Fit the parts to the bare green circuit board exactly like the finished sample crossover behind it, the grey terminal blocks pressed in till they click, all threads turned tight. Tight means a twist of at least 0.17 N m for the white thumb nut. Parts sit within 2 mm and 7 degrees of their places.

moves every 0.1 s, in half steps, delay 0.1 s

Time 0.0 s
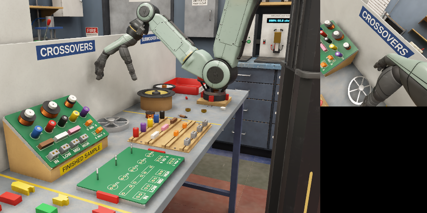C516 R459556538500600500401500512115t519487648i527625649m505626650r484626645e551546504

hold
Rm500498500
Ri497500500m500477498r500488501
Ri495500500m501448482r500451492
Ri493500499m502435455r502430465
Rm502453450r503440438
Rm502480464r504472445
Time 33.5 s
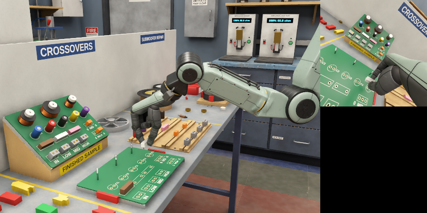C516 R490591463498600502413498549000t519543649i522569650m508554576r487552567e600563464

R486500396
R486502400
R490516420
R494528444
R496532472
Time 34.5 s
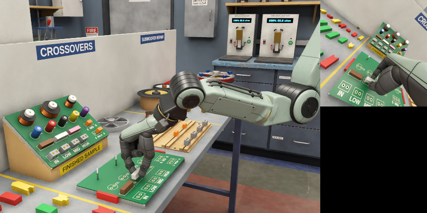C516 R486599433498600501413498549000t519543649i522569650m508554576r487552567e594559453

hold
R500500500500502502500
R502500498502502506500
R504504498
R502508498
R500510500
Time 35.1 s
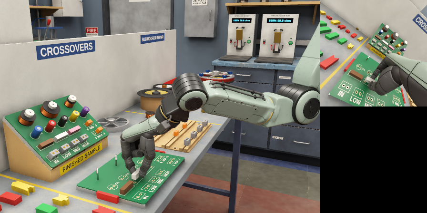C516 R486599433496600502413495550000t519543649i522569650m508554576r487552567e595559453

R500510500
R502508500
R502504500
hold
hold
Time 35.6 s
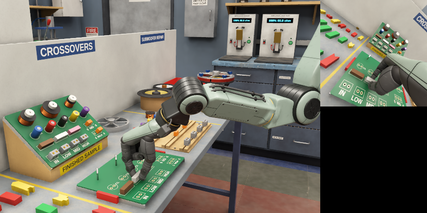C516 R486601432495600502413495550000t519543649i521569650m508554576r487552567e596559453

Rt501508498i501492498
R500500500t499500500i500499500
Rt500499500i500501500
R500498500t500499500
Rt500499500
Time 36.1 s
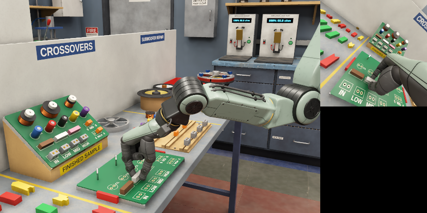C516 R486601432496600502413495550001t519542649i521571651m508554576r487552567e596559453

R500496500i500501500
R500488500t500497500i499503500
R500478502t501499499i500501499
R502462508t501496500i500503500m500500501r500499501
R504452520t501496500i500503500m500499506r500498506
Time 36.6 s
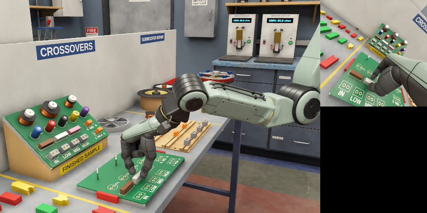C516 R486599432496600502413495550005t519540649i521573650m508554576r487552567e595559453

R510464546m500499505r500497508
R518484574t500498500m500499508r500497508
R524496592m500500505r500499506
R524498600m500501505r500500504
R524498602m500500503r500500503
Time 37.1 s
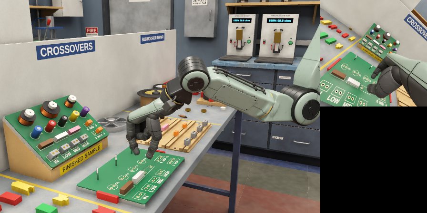C516 R490591448496600502413495550010t520536649i521576650m508552584r487548577e599562459

R524498602500500498500m500500503
R526500600
R526500602m500500502
R524500602
R524500602
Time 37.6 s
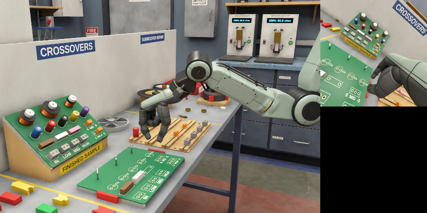C516 R497591476496600501413496549010t520536649i521576650m508553588r487548580e608566469

R524498602
R524498600500500498500
R526500602
R524500600
R522506592
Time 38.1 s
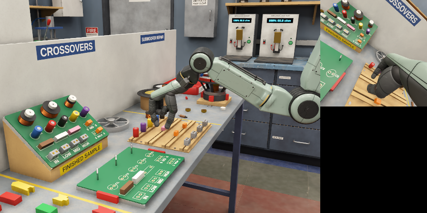C516 R503590504497600501413497549010t520536649i521576650m508552589r487548580e612567476

R520510580
R514510558
R508508534
R504506514
hold
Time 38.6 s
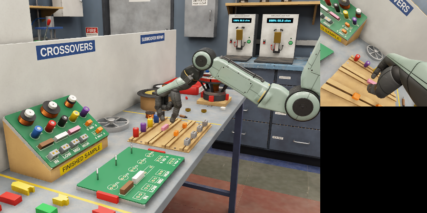C516 R508593523497600501413497549010t520536649i521576650m508552589r487548580e613567481

R500500500
hold
hold
R496504512
R490510524
R488522530500500498500
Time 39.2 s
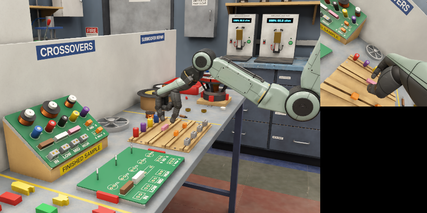C516 R508593524497600501413497549010t520536649i521576650m508552589r487548580e612567482

R488534528
R492534518
R498528506
R502516500
R502506498
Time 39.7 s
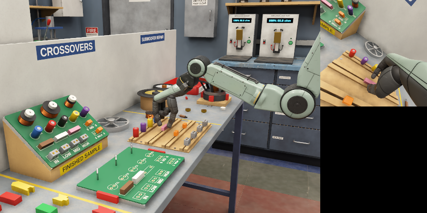C516 R505601530498600501413498549010t520536649i521576650m508552589r487548580e610566484

hold
hold
Rt500502500i500499500
Rt500505500i500495500
hold
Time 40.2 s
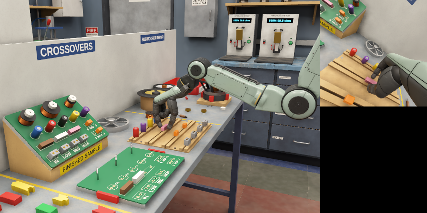C516 R505602530498600501413498549009t520537649i521576650m508552589r487548580e611566483

Rt499505500i500495500
Rt500504500i501495500
Rt500504500i501495500
Rt500503499i500497499
Rt501508497i501492497m500500498r500500498
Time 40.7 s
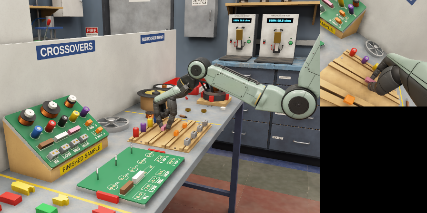C516 R505602530498600501413498549001t519541649i522570651m508552589r487548580e611566483

Rt501514495i502487495m500500496r500500496
Rt502515495i503486495
R500498500i503485495m500500496r500500496
R500488500m500500496r500500497
R500474500m500500496r500500497
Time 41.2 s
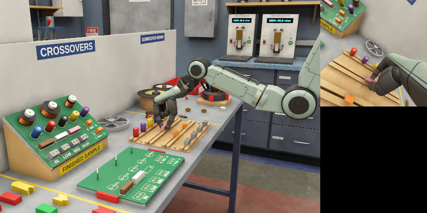C516 R506601530498600501413498549000t520543648i523569650m508553584r487548575e611566483

R498458492m500500496r500501497
R496448480
R492462452m500500496r500501497
R488484424
R486496408m500501497r500501497
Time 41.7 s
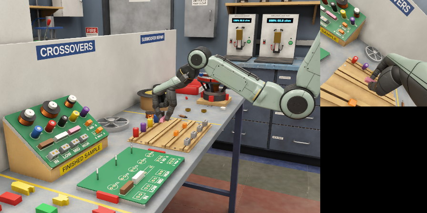C516 R504591522498600501413498549000t520543648i523569650m508553578r487549570e609565483

R484500400
R482502398500500500500
R482500400r499502499
R482498400
R484500400
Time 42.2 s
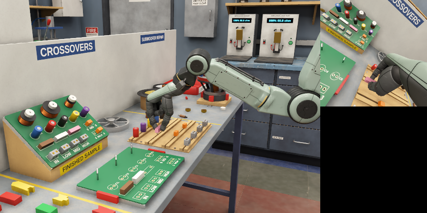C516 R500591495498600502413497550000t520543648i523569650m508554576r486551568e609566475

R484500398
R482500398
R482500400
R484500400
R484500400
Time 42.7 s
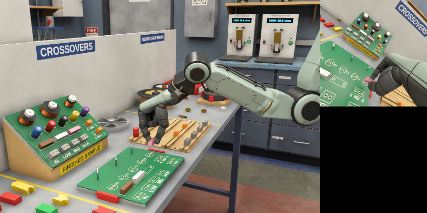C516 R495591467498600502413497550000t520543648i523569650m508554576r486552567e605565467

R486504406
R488516426
R492530450
R496532476t503515496i501486495
R500528494
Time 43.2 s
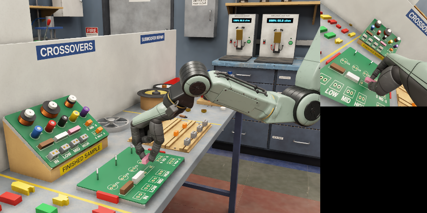C516 R492596446498600502413497550000t520543648i523569650m508554576r486552567e601563459

R500516500
R500504500
hold
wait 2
R502500500
R504502500500498500500
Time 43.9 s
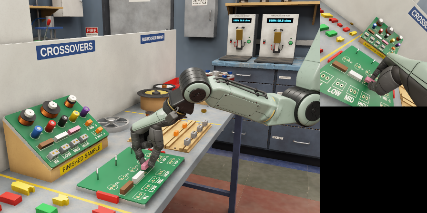C516 R492599446498600502413497549000t520543649i522569650m508554576r486552567e601563459

R504504500
R502506500
R500510500
R500510500
R500508500
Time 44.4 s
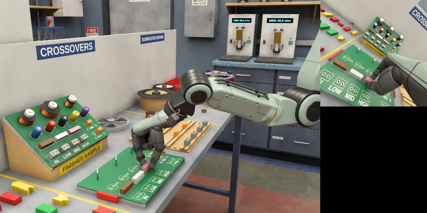C516 R492600446498600501413497549000t520543649i522569650m508554576r486552567e602563459

hold
hold
Rt502511496i502489496
R500498500t501504499i501496499
Rt500499500i500501500
R500498500
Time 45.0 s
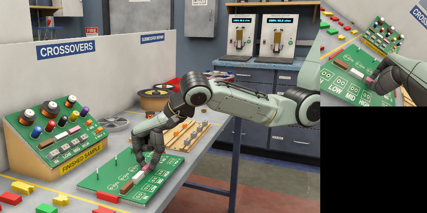C516 R492601446498600501413498549001t520542649i522570650m508554576r486552567e602563459

R500498500t500499500i500501500
R500496500
R500490500t500497500i499503500
R500480502t500499500i499501500
R504464506t500496500i499504500m500500501r500499501
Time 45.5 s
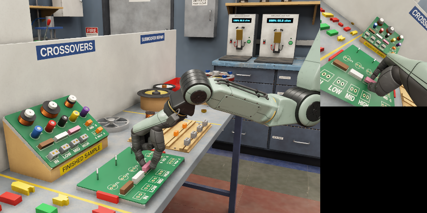C516 R492599446498600502413497549005t520539649i521572650m508554576r486552567e602563459

R506452514i500504500m500498504r500498505
R516462538t500497500m500499509r501497508
R528482562500500500500m500500506r501497508
R536496580m500500503r500499506
R538498590m500500503r500500504
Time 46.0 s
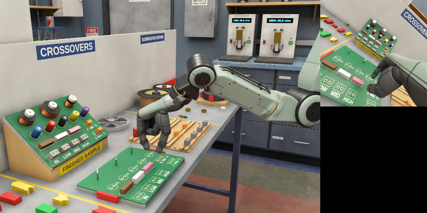C516 R497591456497600501413497549010t520536649i521577650m508553584r487548576e604564462

R540498592502500502500r500500503
R540498590
R540500590m500500503
R540500592
R540498592m499500503
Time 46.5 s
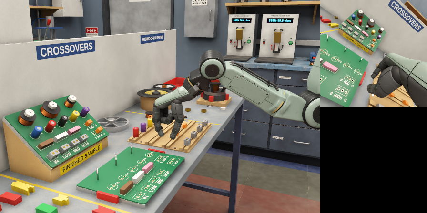C516 R508591482496600502413496548010t520536649i521577650m508552588r487548579e616568470

R540500590500502500500
R536506582
R530508570
R522508550
R514506530
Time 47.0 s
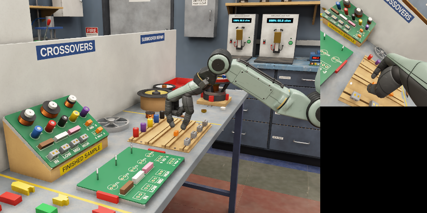C516 R517592504496600501413496549010t520536649i521577650m507552590r487548579e624570474

R506504514
R500502502502500500500
R500500500
hold
hold
hold
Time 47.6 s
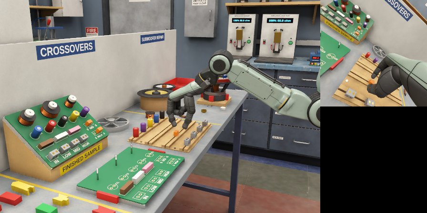C516 R518592506496600502413496549010t520536649i521577650m507552590r487548579e626570474

R496502506
R492506514
R488512526
R488518532
R490526524
R496532512
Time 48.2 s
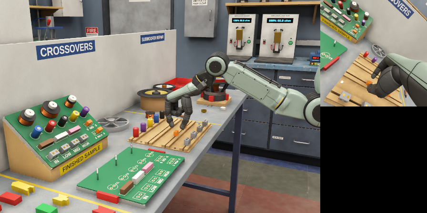C516 R516594510496600502413496549010t520536649i521577650m507552590r487548579e624569475

R498528504
R500518500
R500510500
hold
hold
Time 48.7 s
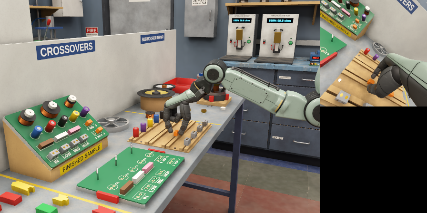C516 R515601513496600502413496549010t520536649i521577650m507552590r487548579e624569475

hold
Rt500504500i500495500
Rt500506500i500494500
Ri501494500
Rt500505500i501493500
Rt500502500i501494500
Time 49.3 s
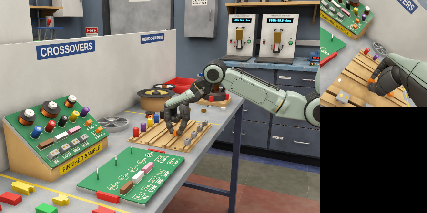C516 R515601513496600502413496549002t520541649i522571651m507552590r487548579e624569475

Rt500504499i500496499
Rt501510496i501491496m501500497r500500498
Rt501516494i502487494m501500496r500500496
R500494500t501516494i502485494
R500484500m500500496r500500496
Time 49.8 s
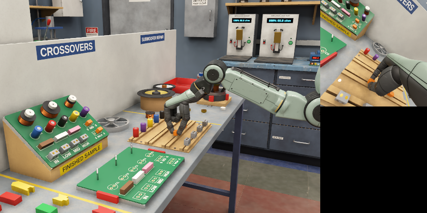C516 R515601513496600502413496549000t520542648i522569650m508552587r487548577e624569475

R500470494t502515496m500500496r500500497
R498458482m500500496r500500497
R496462460m500500496r500501497
R494480434
R490494414t502515495m500500496r500501497
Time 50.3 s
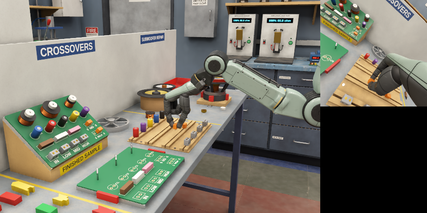C516 R515593507496600502413495549000t519542649i522569650m508553581r487549572e623569475

R490498406
R488500402m500501497r500501497
R488500402
R488500402
R490500402m500501499r500502499
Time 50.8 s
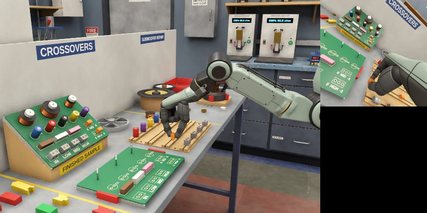C516 R512592480496600503413495549000t519543648i522569650m508554577r487550568e622569471

R490506412
R492518430
R494524454
R498526478
R500520494
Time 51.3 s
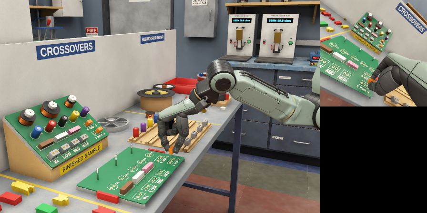C516 R510596461496600503413496549000t519543648i522569650m508554576r487552567e619569467

hold
hold
hold
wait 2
R502502500
R504502498500502502500
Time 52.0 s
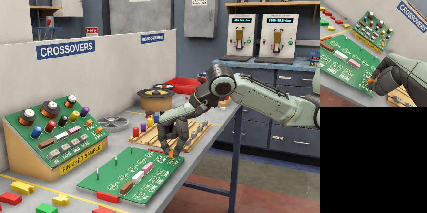C516 R510598461496600502413496549000t519543648i522569650m508554576r487552567e620569467

R504504498
R502508500
R500510502
R500510500
R500508500
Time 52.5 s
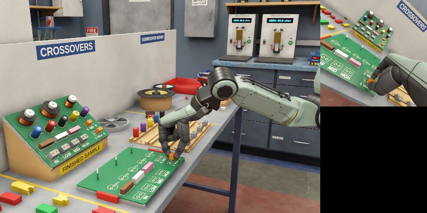C516 R510600461496600502413495550000t519543648i522569650m508554576r487552567e622569467

hold
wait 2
Rt501508498i501493498
R500498500t500499500i500499500
R500496500i500501500
hold
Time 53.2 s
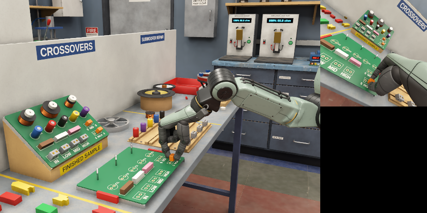C516 R510601461495600502413495550002t519541649i521570650m508554576r487552567e622569467

R500498500t500500499i500501500
R500496500t500499500i500501500
R500490500t500497500i499503500
R500480502t500499500i499502499
R502464508t500496500i499504500m500500502r500499502
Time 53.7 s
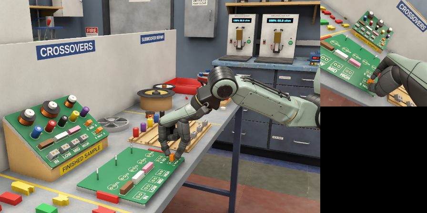C516 R510599461496600502413495550006t519539649i521572650m508554576r487552567e621569467

R506454520i499504500m500498505r500497507
R512468544m500498509r500497508
R518486570m500499505r500498508
R524496590r500499506
R526498598m499500503
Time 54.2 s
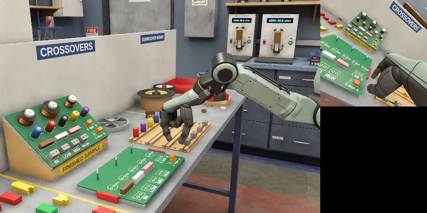C516 R513591473495600502413495550010t519536649i521577650m509553583r487549576e622569469

R528500598m499500503r500500502
R526498596r500500501
R526498598m500500503
R526498598m500500503
R526500598502500498500
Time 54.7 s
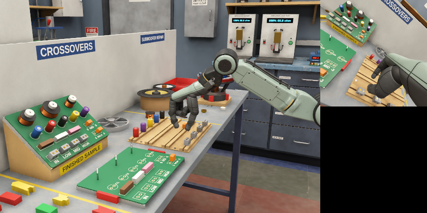C516 R520591497495600501413495550010t519536649i521577650m508552586r487548579e628570472

R526500596m500500502
R524504588
R520508576
R514508554
R510506532
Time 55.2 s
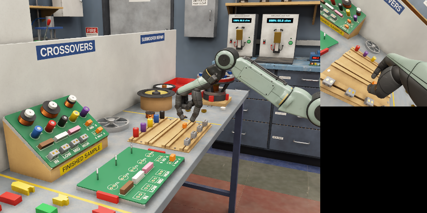C516 R527592524496600502413496549010t519536649i521577650m508552590r487548580e628570476

R506504514
hold
hold
hold
hold
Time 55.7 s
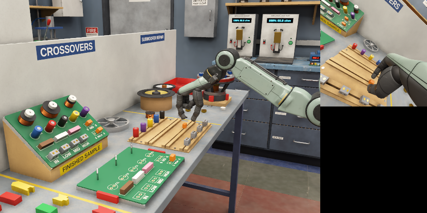C516 R528592527496600502413496550010t519536649i521577650m508552590r487548580e628570477

R494504512
R488510524
R486522530
R486534528
R492534516
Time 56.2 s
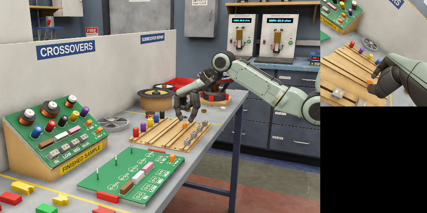C516 R526595531497600502413496549010t519536649i521577650m508552590r487548580e626569478

R498528504
R500516500
hold
hold
Rt500501500i500498500
Rt501505500i501495500
